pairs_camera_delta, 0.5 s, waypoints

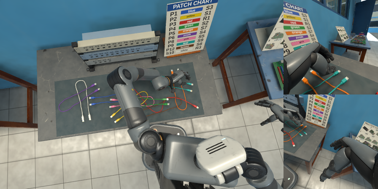R 681 109 968, -30 24 93, -6 -97 23, 96, tips 17 -13 122, 29 106 123, 6 107 125, -18 107 121. L 298 -92 1131, 68 29 67, -49 86 12, 20, tips 17 -28 123, 25 -65 125, 6 -65 125, -13 -40 66. Base. Camera 1196, 0 -21 -98

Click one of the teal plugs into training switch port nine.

R: position x=+0 y=+0 z=+0 thumb thumb_x=+0 thumb_y=+0 thumb_z=+0 index index_x=+0 index_y=+0 index_z=+0 middle middle_x=+0 middle_y=+0 middle_z=+0 ring ring_x=+0 ring_y=+0 ring_z=+0 | L: position x=+20 y=-8 z=+46 rotation rx=+0.5 ry=+0.0 rz=+0.0 grip=+1 thumb thumb_x=+0 thumb_y=+0 thumb_z=+0 index index_x=+0 index_y=+0 index_z=+0 ring ring_x=+0 ring_y=+0 ring_z=+0 | base forward=+0 left=+0 turn_left=+0.0
